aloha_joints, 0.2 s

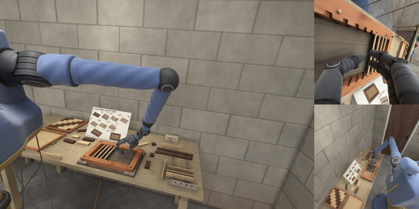R joints 61 97 -113 106 -27 34 18, 355 -568 93, 12 70 -71, 14 70 71, 12, tips 0 -17 176, 15 17 178, -15 17 178. Torso joints 920. Base. Camera -637 -641 790, 94 -18 -29, -16 -98 9
[1.071, 1.687, -1.970, 1.848, -0.473, 0.591, 0.307, 0.08, 0.000, -0.017, 0.176, 0.015, 0.017, 0.178, -0.015, 0.017, 0.178, 0.920, 0.000, 0.000, 0.000]

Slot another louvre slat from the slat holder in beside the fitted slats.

[1.051, 1.679, -1.884, 1.762, -0.701, 0.628, 0.077, 0.08, 0.000, -0.018, 0.176, 0.015, 0.017, 0.178, -0.015, 0.017, 0.178, 0.920, 0.000, 0.000, 0.000]
